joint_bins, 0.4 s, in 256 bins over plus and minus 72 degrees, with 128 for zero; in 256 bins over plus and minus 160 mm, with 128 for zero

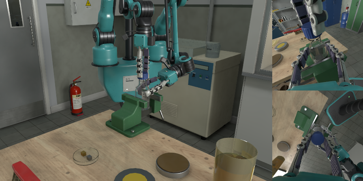R joints -5 20 122 0 90 -36, 529 -138 231, 0 0 -100, -65 76 0, 44. L joints -9 51 164 69 74 96, 529 -131 145, 14 -93 -34, -99 -15 0, 64. Torso joints 280. Camera 1457 -537 505, -88 35 -34, 37 93 1

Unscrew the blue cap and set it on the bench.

131 128 125 128 128 139 74 128 128 128 128 128 128 118 128
